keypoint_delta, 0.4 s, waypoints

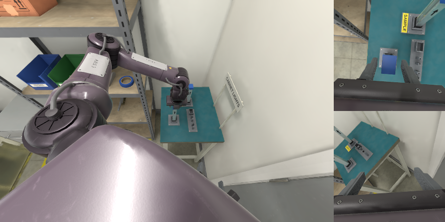R 197 610 63, 33 63 71, 72 32 -61, 110. L 52 604 447, -1 94 35, 100 0 1, 52. Base. Head 40 56. Camera 793, 0 83 56, 100 0 0

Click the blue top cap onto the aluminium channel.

R500500500 L501495501499500499499500499 B500500500
